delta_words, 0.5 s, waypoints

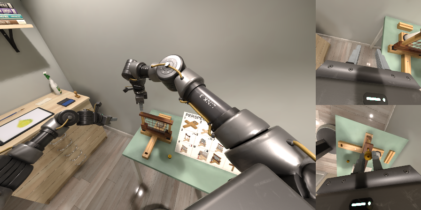R -111 465 545, 0 100 0, -13 0 99, 21. L -321 544 519, 27 70 66, 93 0 -38, 43. Base. Head -23 39. Camera 1522, 0 63 78, 100 0 0

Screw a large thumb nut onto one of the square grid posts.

R down 33 tipaway 0 close 21 L right 0 cw 1 B500500501 E501500
